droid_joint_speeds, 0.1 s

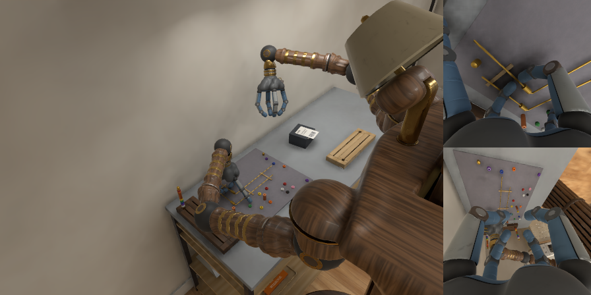R joints 49 94 -87 70 119 -105 -119, 711 -353 1175, -34 33 -88, -73 50 47, 49, tips 0 -35 179, 34 0 179, 0 34 179, -34 0 179. L joints 11 61 -78 69 59 -90 148, 747 -42 853, 0 0 -100, 6 -100 0, 13, tips 0 16 163, 146 0 157, 0 -16 163, -145 0 159. Torso joints 392. Base. Camera -98 653 2023, 60 -49 -63, -69 -72 -10

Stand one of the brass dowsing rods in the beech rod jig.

[0.00, 0.00, 0.00, 0.00, 0.00, 0.00, 0.00, 0.75, 0.000, 0.000, 0.000, 0.000, 0.000, 0.000, 0.000, 0.000, 0.000, 0.000, 0.000, 0.000, 0.00, 0.00, 0.00, 0.00, 0.00, 0.00, 0.00, 0.93, 0.000, 0.000, 0.000, 0.000, 0.000, 0.000, 0.000, 0.000, 0.000, 0.000, 0.000, 0.000, 0.000, 0.000, 0.000, 0.00]
